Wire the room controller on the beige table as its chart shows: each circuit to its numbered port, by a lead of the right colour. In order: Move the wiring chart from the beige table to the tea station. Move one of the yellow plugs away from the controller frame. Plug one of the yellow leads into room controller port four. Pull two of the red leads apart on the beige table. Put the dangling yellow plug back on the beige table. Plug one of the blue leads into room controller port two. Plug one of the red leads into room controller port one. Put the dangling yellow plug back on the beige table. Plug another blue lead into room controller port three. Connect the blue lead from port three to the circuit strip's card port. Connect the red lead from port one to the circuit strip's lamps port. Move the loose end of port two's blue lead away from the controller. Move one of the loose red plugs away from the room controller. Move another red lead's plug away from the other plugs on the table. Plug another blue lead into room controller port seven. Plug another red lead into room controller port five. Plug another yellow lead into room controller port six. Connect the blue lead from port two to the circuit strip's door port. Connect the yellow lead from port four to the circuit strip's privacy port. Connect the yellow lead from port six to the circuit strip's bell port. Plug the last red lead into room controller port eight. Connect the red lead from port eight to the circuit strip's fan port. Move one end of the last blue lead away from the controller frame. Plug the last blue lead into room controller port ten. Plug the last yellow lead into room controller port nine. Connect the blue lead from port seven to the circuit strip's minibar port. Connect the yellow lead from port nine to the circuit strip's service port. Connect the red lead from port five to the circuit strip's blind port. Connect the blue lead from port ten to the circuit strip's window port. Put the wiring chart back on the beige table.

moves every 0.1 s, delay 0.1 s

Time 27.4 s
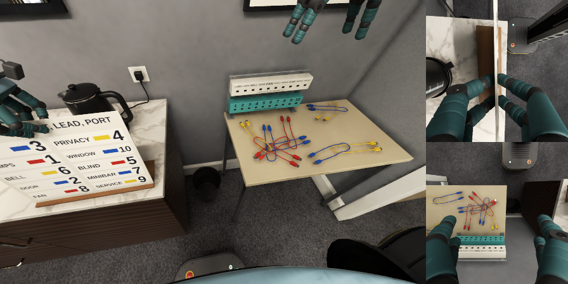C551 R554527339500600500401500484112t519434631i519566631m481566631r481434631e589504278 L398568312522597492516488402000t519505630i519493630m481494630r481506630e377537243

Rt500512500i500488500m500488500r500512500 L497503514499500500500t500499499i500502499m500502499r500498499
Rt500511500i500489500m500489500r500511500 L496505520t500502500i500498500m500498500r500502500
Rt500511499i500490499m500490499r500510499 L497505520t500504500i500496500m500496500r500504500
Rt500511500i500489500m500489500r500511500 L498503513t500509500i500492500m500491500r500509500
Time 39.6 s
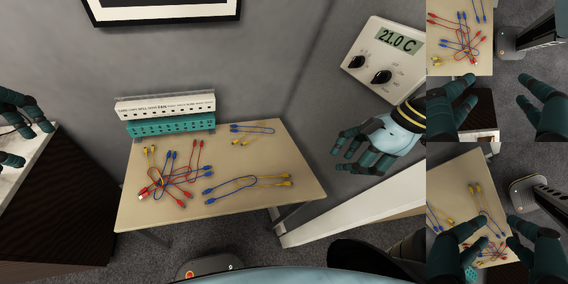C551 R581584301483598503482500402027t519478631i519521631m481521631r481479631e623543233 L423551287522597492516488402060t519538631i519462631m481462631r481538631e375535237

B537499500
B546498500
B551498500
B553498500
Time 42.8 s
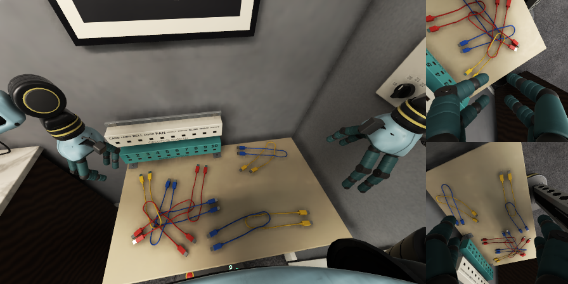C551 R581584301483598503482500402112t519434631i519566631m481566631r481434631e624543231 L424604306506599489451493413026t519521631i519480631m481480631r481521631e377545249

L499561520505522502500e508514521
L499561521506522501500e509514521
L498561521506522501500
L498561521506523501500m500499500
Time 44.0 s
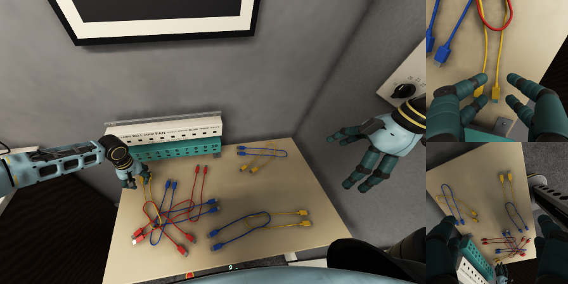C551 R581584301483598503482500402112t519434631i519566631m481566631r481434631e624543231 L422655322501600499412500453026t519521631i519479631m481478631r481521631e387562266

hold
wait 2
L499500500
L498500500
hold
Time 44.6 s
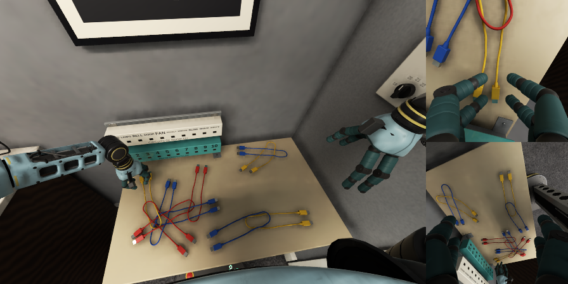C551 R581584301483598503482500402112t519434631i519566631m481566631r481434631e624543231 L422655322501600499412500453026t519521631i519479631m481478631r481521631e387562266

hold
hold
L498507500500504500500
L496514501500507500500
L496520502501508500500
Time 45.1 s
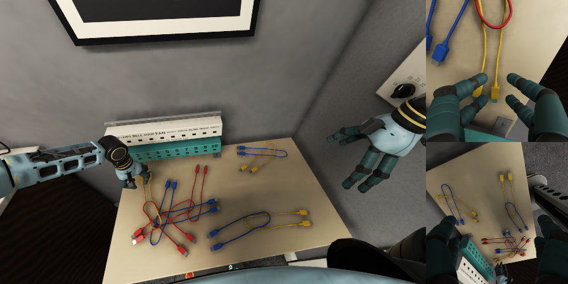C551 R581584301483598503482500402112t519434631i519566631m481566631r481434631e624543231 L422657322501600499411500455026t519521631i519479631m481478631r481521631e388563267

L496520502501506500500
L498518500
L499513500
L499508499
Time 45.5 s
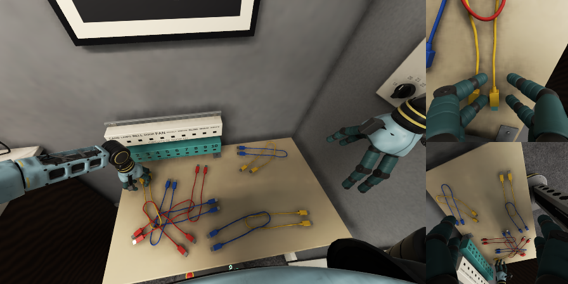C551 R581584301483598503482500402112t519434631i519566631m481566631r481434631e624543231 L421664323501600499408500461026t519521631i519479631m481478631r481521631e390566268

L500503499
hold
L500500499
hold
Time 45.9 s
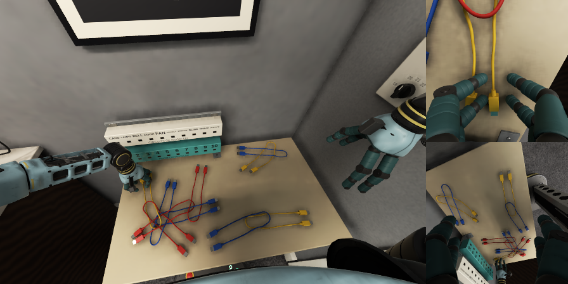C551 R581584301483598503482500402112t519434631i519566631m481566631r481434631e624543231 L421665323500600499408500461026t519521631i519479631m481478631r481521631e390567268

Lt500495500i500504500m500504500r500495500
hold
L500501499t500495500i500504500m500504500r500494500
Lt500495500i500504500m500504500r500494500
Lt500495500i500504500m500504500r500494500
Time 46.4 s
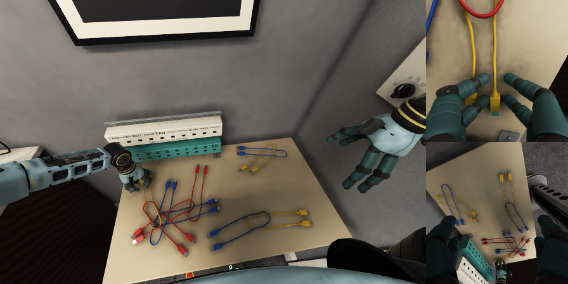C551 R581584301483598503482500402112t519434631i519566631m481566631r481434631e624543231 L421665323500600499408500461017t519516631i519483631m481482631r481517631e390567268

Lt500495500i500504501m500504501r500494500
Lt500495500i500504501m500504501r500494500
Lt500495500i500505500m500499500r500499499
Lt500495500i500506500m500499499r500499499
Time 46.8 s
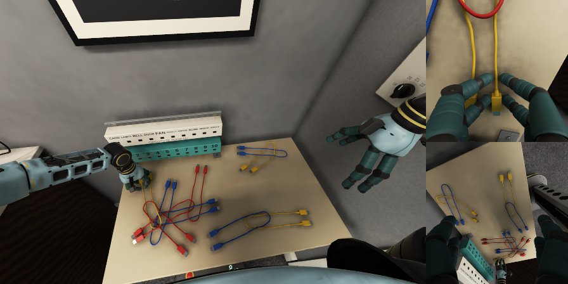C551 R581584301483598503482500402112t519434631i519566631m481566631r481434631e624543232 L420665323500600500408500461006t519510631i519488632m481485632r481514632e390567268

Lt500495500i500506500
Lt500495500i500505500
Lt500494500i500506500
Lt500494499i500507499
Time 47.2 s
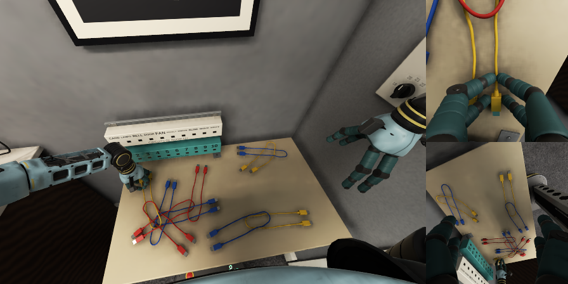C551 R581584301483598503482500402112t519434631i519566631m481566631r481434631e624543232 L421665323500600499408500461000t519506632i519491632m481483631r481514631e390567268

Li500509499
Lt500490495i500513494m500510497r500490496
Lt500480489i500528483m500525489r500475488
Lt500471480i500539469m500537477r500463476
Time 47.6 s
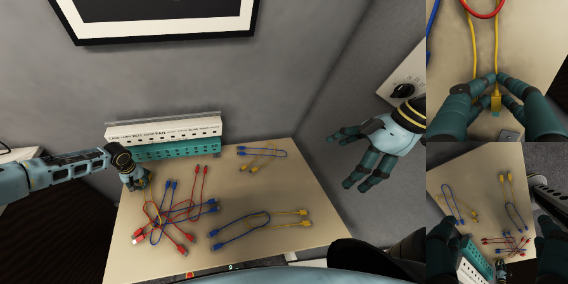C551 R581584301483598503482500402112t519434631i519566631m481566631r481434631e624543232 L421665323501600499408500461000t519506633i519492633m481485631r481513631e390567268

Lt500469479i500542466m500538474r500462473
Lt500472480
L499500499
L499496499
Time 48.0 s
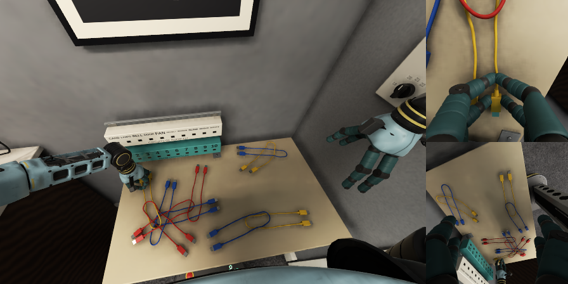C551 R581584301483598503482500402112t519434631i519566631m481566631r481434631e624543231 L421665323501600499408500461000t519503631i519493632m481486630r481511630e390567268

L498491495
L496485487
L493484475
L488488459
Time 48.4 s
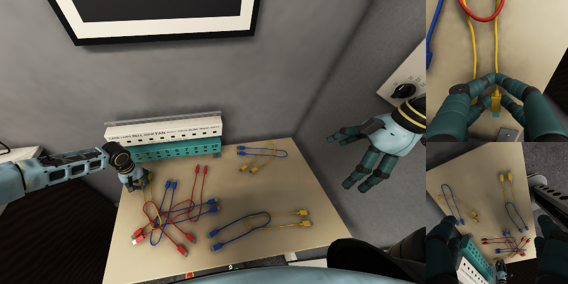C551 R581584301483598503482500402112t519434631i519566631m481566631r481434631e624543231 L420662321500600500408500461000t519502631i519493632m481486630r481511630e386564264

L484494449e475489464
L483501445499499500500
L485507451
L490512465
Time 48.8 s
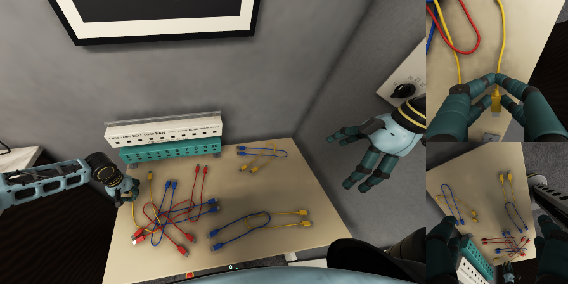C551 R581584301483598503482500402112t519434631i519566631m481566631r481434631e624543232 L415660305500600500408500460000t519502631i519493632m481486630r481511630e378561252

L495515480
L498514492
L499510497
L500505499
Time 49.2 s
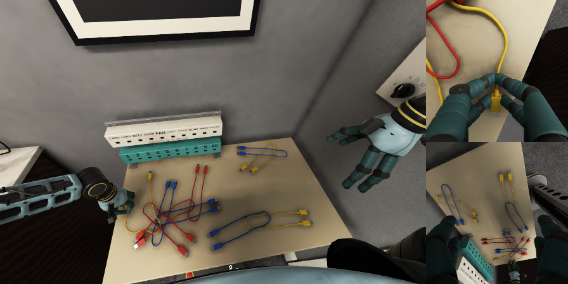C551 R581584301483598503482500402112t519434631i519566631m481566631r481434631e624543232 L413665298500600499408500460000t519502631i519493632m481486630r481511630e377563250

hold
hold
hold
L500500499
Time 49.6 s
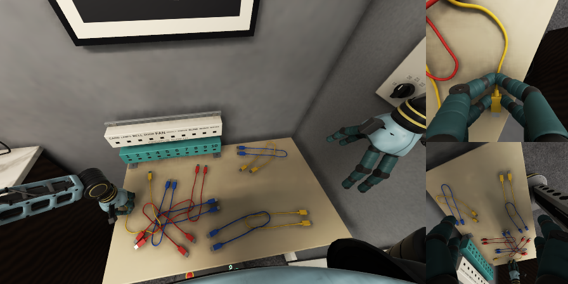C551 R581584301483598503482500402112t519434631i519566631m481566631r481434631e624543232 L413665298500600499408500460000t519502631i519493632m481486630r481511630e377563250

hold
hold
hold
hold
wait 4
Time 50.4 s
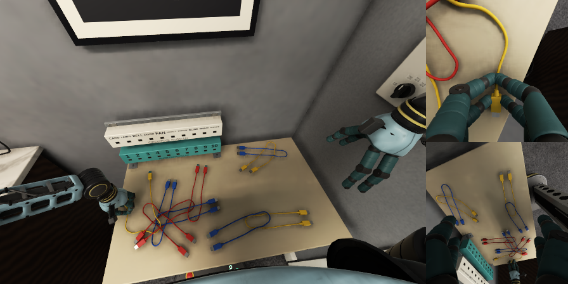C551 R581584301483598503482500402112t519434631i519566631m481566631r481434631e624543232 L413665298500600499408500460000t519502631i519493632m481486630r481511630e377563250

Lt500475483i500539469m500536476r500464475
L500501499t500487491i500526482m500525486r500475486
L500503499t500507498i500501495m500505497r500496497
Lt500518501i500486499m500493501r500509501
Lt500519501i500485500m500492500r500510500
L499501499t500516501m500492501r500511501
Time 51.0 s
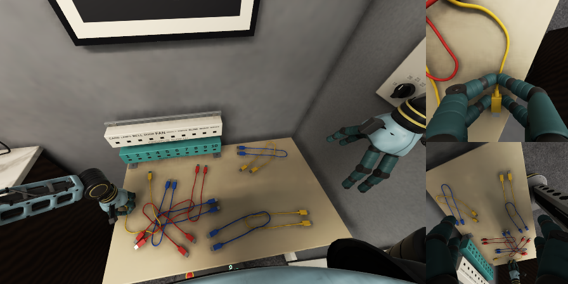C551 R581584301483598503482500402112t519434631i519566631m481566631r481434631e624543232 L413665298500600499408500460010t519514630i519488630m481484630r481515630e377563250

Lt500507501m500493501r500510501
Lt500503501m500495501r500508501
Li500502500m500499500r500501500
Lt500496499i500508498m500508498r500491498
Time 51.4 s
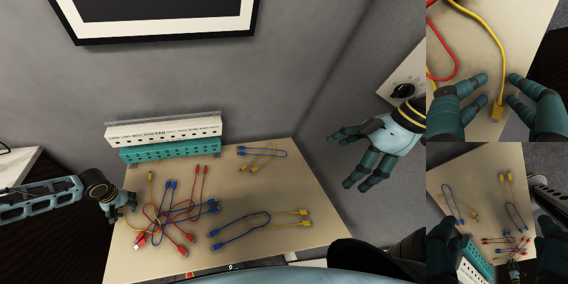C551 R581584301483598503482500402112t519434631i519566631m481566631r481434631e624543232 L413665298500600499408500460028t519523631i519479631m481478631r481524631e377563250

Lt500492497i500514496m500514496r500484496
L500500499t500490497i500513495m500515495r500484495
L500498499t500502501i500493502m500494502r500505502
L500493499
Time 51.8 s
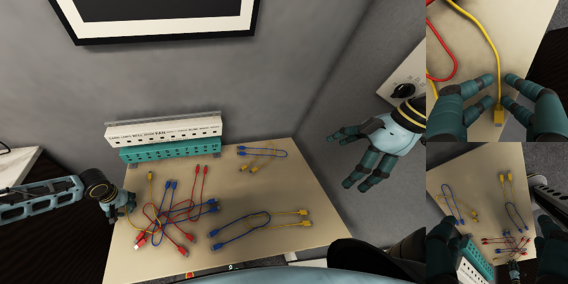C551 R581584301483598503482500402112t519434631i519566631m481566631r481434631e624543232 L413665298500600499408500460008t519515629i519491627m481490627r481510627e378563250

L500487498
L501477498m500495501
L503469501500501500500
L508464511500504500500
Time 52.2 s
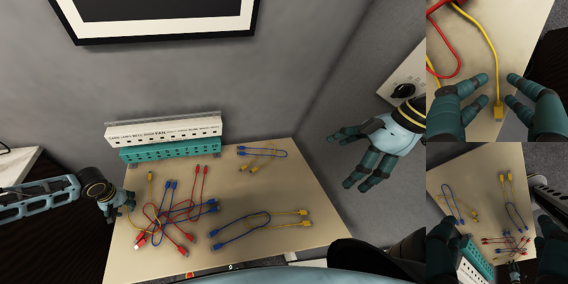C551 R581584301483598503482500402112t519434631i519566631m481566631r481434631e624543232 L413660298500600499408500460026t519522631i519479631m481479631r481520631e376561247

L514464524500507500500r500501500
L520470536500510500500
L525480544500512500500
L528492547501514500500e524498545
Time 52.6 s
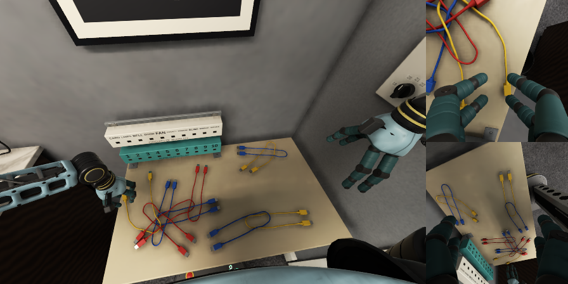C551 R581584301483599503482500402112t519434631i519566631m481566631r481434631e624543232 L418649306500600499405500468027t519522631i519479631m481478631r481521631e379558254

L528502546501514500500
L524511543501512500500
L517517536501509500500
L509521523
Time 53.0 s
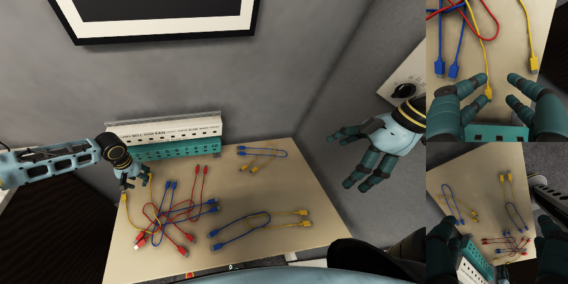C551 R581584301483599503482500402112t519434631i519566631m481566631r481434631e624543231 L427650322500600499401500483027t519522631i519479631m481478631r481521631e389560268

L504519510
L500513502
hold
hold
